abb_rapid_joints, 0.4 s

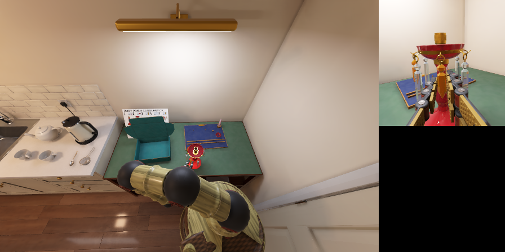R joints -51 55 46 97 -77 86 19, 390 17 162, 61 -79 0, -79 -61 0, 16. Torso joints 414. Base. Camera 46 168 1080, 58 -24 -78, -38 -93 0
MoveAbsJ [-51.0,55.3,46.4,97.4,-77.3,85.8,18.7], vmax, fine, tool0;
g_MoveTo 15.9;
Set_torso [414.3];
Set_base [0.0,0.0,0.0];

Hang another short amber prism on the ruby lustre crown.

g_MoveTo 33.1;
